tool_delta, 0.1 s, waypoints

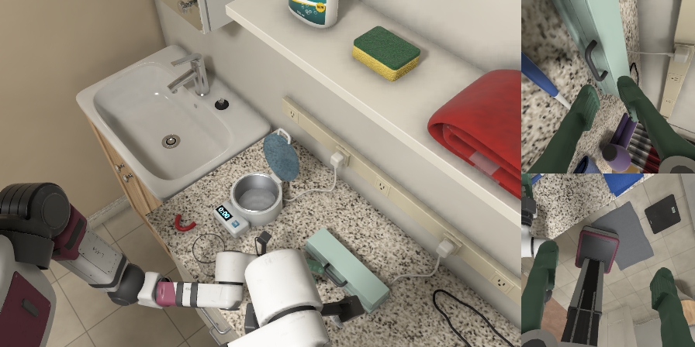R -2 660 192, 0 100 0, -10 0 -99, 100. L 69 997 459, 84 53 15, 45 -82 36, 22. Camera 1086, -4 80 60, 100 5 0

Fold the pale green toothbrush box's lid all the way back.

R500500500 L504489522500500499500
